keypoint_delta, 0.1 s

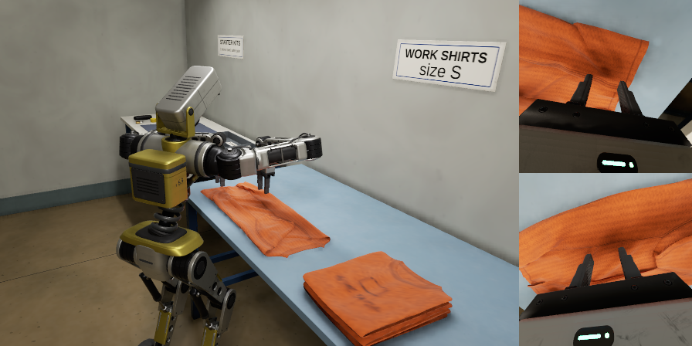R 31 643 1562, 0 100 -2, 50 -2 -86, 46. L -175 661 1681, 2 100 -3, -51 3 86, 46. Base. Camera 724, 1 34 94, 100 -2 0

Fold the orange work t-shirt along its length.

R485502541 L493500503498500499498500499 B500500500
